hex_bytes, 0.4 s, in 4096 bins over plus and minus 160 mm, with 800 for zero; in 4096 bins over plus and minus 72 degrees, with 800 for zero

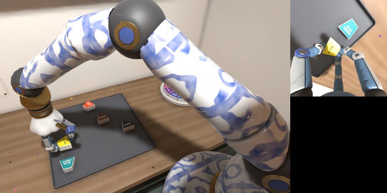R -278 527 392, 0 100 1, -81 1 -59, 28, tips 0 -45 148, 10 5 148, -10 4 148. Base. Camera 1385, 2 63 78, 100 -3 0

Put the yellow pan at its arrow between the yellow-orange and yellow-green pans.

7FA55778B7FE7FD81DE8D800800800800800800800800800800800800
